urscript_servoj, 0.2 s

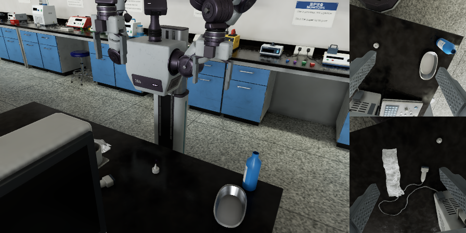R joints 161 -14 -137 72 -30 84 -165, 439 75 431, 0 0 -100, 0 100 0, 104. L joints 3 146 9 107 -80 56 116, 333 415 373, 0 0 -100, 0 100 0, 104. Torso joints 643. Camera 1100 706 653, -78 -43 -45, -50 87 3
servoj([2.8090, -0.2455, -2.3997, 1.2540, -0.5152, 1.4665, -2.8817]) # right
rq_move(0) # right
servoj([0.0575, 2.5405, 0.1627, 1.8657, -1.3926, 0.9803, 2.0174]) # left
rq_move(0) # left
set_torso([0.643])

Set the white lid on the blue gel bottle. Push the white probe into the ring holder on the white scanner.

servoj([2.8142, -0.2539, -2.4097, 1.2250, -0.5328, 1.4961, -2.9072]) # right
servoj([0.0575, 2.5622, 0.1529, 1.8414, -1.4046, 1.0013, 1.9848]) # left
set_torso([0.619])
